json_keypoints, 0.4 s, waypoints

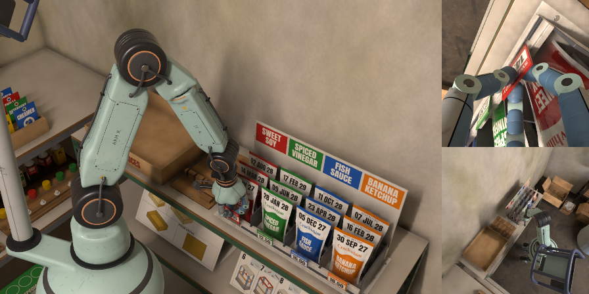R 218 -274 75, 16 -5 -99, 93 -34 16, 7, tips 0 -7 147, 11 8 148, -12 7 147. Base. Camera -719 -572 1146, 72 26 -64, 33 -94 -1
{"arm": {"points": [199.2, -267.5, 193.1, 205.6, -269.0, 72.6, 230.5, -278.1, 77.0], "thumb": [0.0, -6.9, 146.6], "index": [10.9, 7.8, 147.5], "middle": [-12.2, 6.9, 147.1]}, "base": [0.0, 0.0, 0.000]}

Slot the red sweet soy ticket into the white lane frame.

{"arm": {"points": [201.3, -267.6, 191.1, 211.1, -270.5, 71.1, 229.6, -277.3, 74.5], "thumb": [0.0, 1.1, 142.7], "index": [6.7, 1.2, 144.5], "middle": [-9.2, 0.1, 144.7]}, "base": [0.1, -0.2, 0.000]}
